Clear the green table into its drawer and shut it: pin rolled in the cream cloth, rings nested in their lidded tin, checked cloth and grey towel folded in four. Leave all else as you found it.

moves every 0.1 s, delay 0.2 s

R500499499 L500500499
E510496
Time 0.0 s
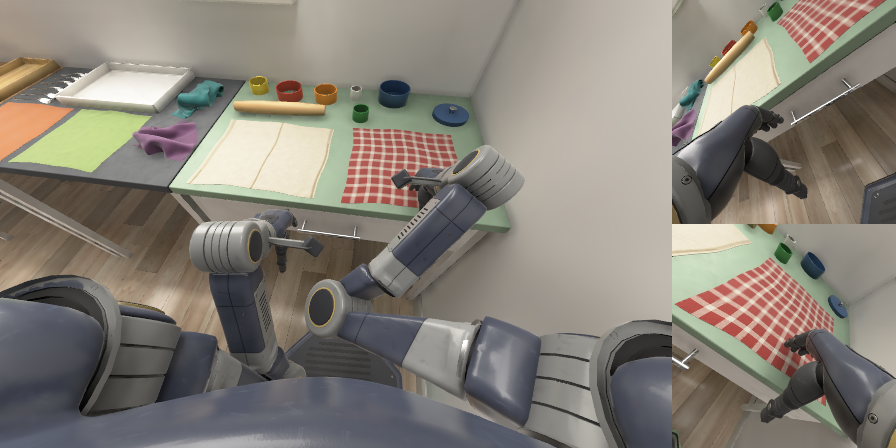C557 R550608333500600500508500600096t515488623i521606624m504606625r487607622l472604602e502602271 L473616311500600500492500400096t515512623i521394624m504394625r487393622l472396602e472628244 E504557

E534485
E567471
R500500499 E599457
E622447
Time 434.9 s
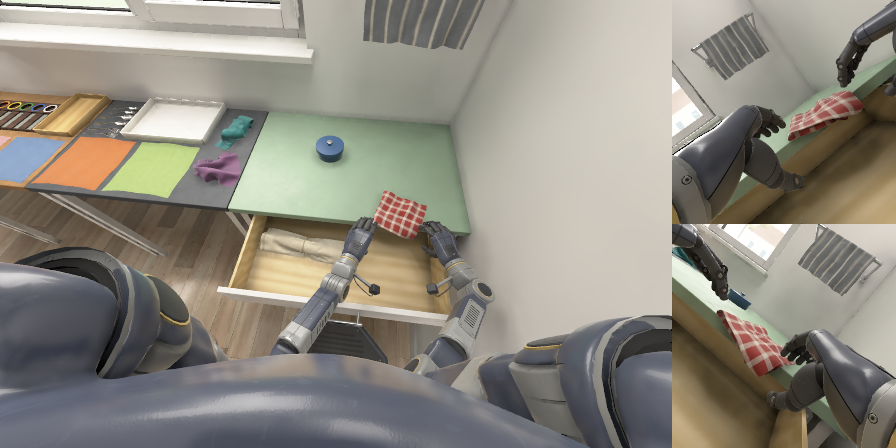C560 R578676335484572568484430570060t515510625i521584626m504584626r488585622l472587609e543630235 L529673338533570563468571437079t514500624i521406625m504406625r487406622l473406607e464626230 E507560

R499499500500500499500
hold
Rt500499500r500501500l500501500
R497501502t500498500i500502500m500502500r500502500l500502500
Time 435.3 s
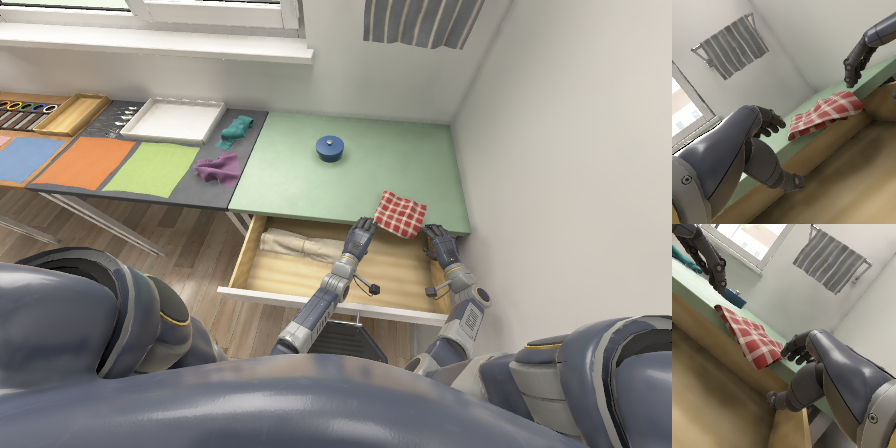C560 R579677335484571569484430569060t515510625i521584626m504584626r488585622l472587609e543630235 L529673338533570563468571437079t514500624i521406625m504406625r487406622l473406607e464626230 E507560

R492505507t500499500i500501500m500501500r500501500l500501500
R488507511t500497500i500503500m500503500r500502500l500502500
R487507512501500500500m500502500r500502500
R489504512
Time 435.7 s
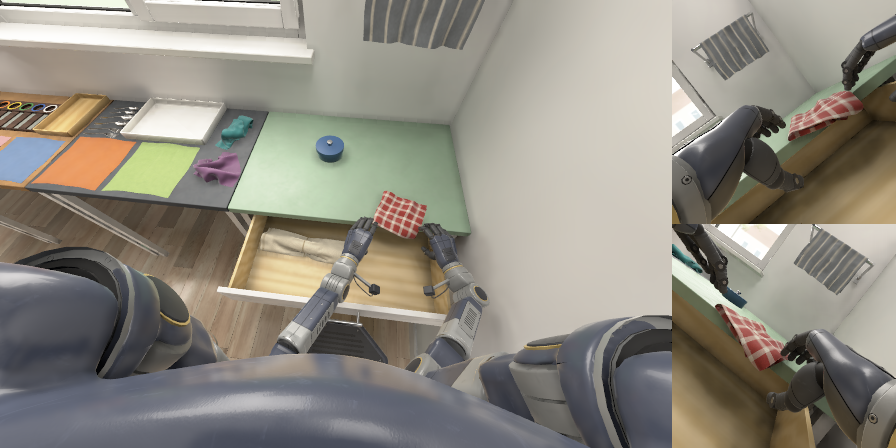C560 R576678338484571569484430569062t515508625i521585626m504586626r488586622l472588609e545630234 L529673338533570563468571437079t514500624i521406625m504406625r487406622l473406607e464626230 E507560

R491502513
R492501514
R492501514i500499500
R491501514
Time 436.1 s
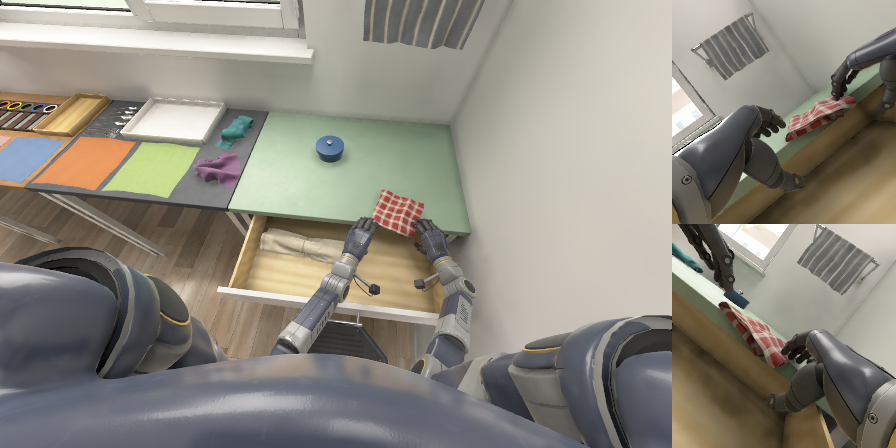C560 R573680343484570569484429569067t515506625i521588625m504588625r488588622l472589609e548631234 L529673338533570563468571437079t514500624i521406625m504406625r487406622l473406607e464626230 E507560

R491501513m500499500r500499500
R494500509t500502500r500495500l500496500
R497499503t501508500i500495500m500497500l500496500
R498498498t500504500m500495500r500497500l500499499
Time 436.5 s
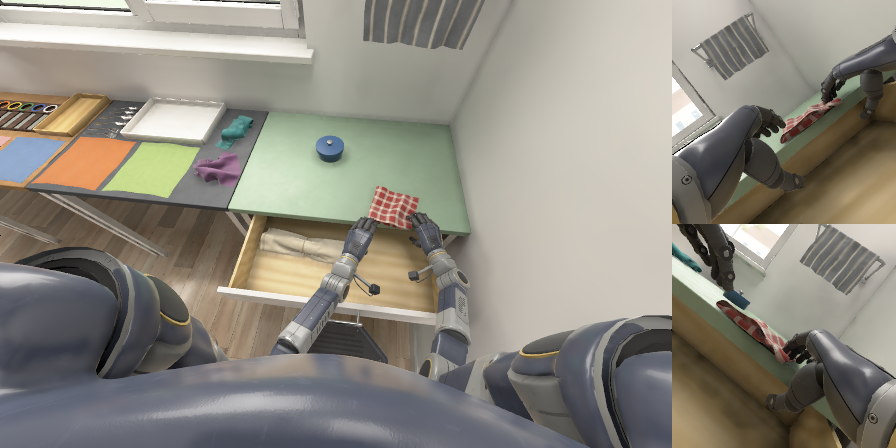C560 R569680350484570569484429568067t515506625i521589625m504588625r488587622l472588610e554631236 L529673338533570563468571437079t514500624i521406625m504406625r487406622l473406607e464626230 E507560

R499497497t500499500i500499500m500499500r500499500l500502498
R499496497t500504500i500496500m500498500r500497500l499500498
R500496497t500503500i500495500m500496500l499505498
R500496497i500495500m500495500r500497500l499503498
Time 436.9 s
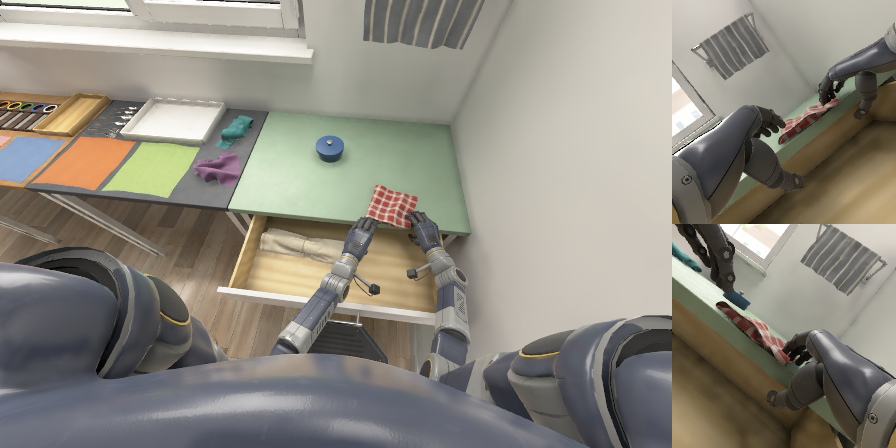C560 R569679350484571569484429569062t515510625i521587625m504586626r488583622l474582611e552631235 L529673338533570563468571437079t514500624i521406625m504406625r487406622l473406607e464626230 E507560

R500495497t500503500i500495500m500495500r500497500l500499499
R499495497t500504500i500495500m500495500r500496500l500496500
R499496497t500499500i500499500m500499500l500494500
R499497497t500505499i500497500m500498499r500496500l500494500
